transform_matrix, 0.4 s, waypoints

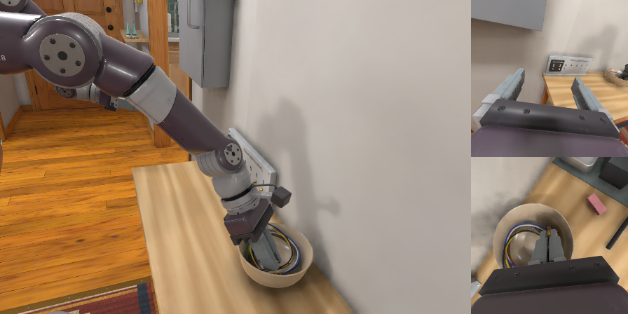R 585 -436 60, 32 -42 -85, -80 -60 -1, 7. L 520 193 186, 88 -44 -18, -44 -90 4, 94. Base. Camera 280 -774 499, 47 76 -45, 87 -49 7
right matrix: 0.501 -0.803 0.322 0.585 -0.684 -0.595 -0.421 -0.436 0.530 -0.010 -0.848 0.060; gripper: 0.007
left matrix: 0.178 -0.442 0.879 0.520 -0.048 -0.896 -0.441 0.193 0.983 0.037 -0.181 0.186; gripper: 0.094
base: 0.000 0.000 0.000

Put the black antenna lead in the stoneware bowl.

right matrix: 0.512 -0.801 0.311 0.590 -0.695 -0.599 -0.397 -0.442 0.504 -0.013 -0.863 0.049; gripper: 0.022
left matrix: 0.176 -0.445 0.878 0.520 -0.051 -0.895 -0.444 0.192 0.983 0.033 -0.180 0.186
